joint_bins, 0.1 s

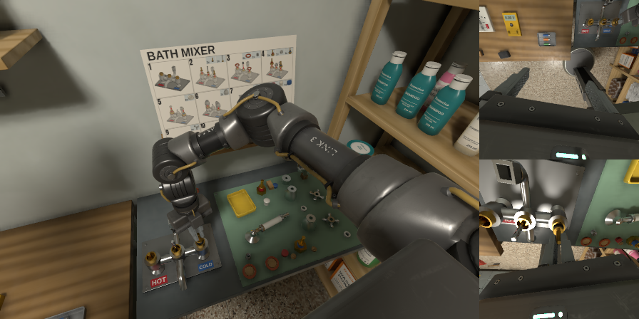R joints 87 5 -115 84 -69 10 -23, 477 -79 138, -19 -4 -98, 20 -98 0, 9. L joints 152 37 -123 123 -71 45 147, 400 271 531, 0 0 -100, -39 -92 0, 110. Torso joints 930. Base. Head -27 43. Camera 124 -37 766, 65 -33 -69, -46 -89 0

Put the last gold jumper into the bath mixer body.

128 128 128 127 128 128 128 0 128 128 128 128 128 128 128 255 128 128 128 128 128 128
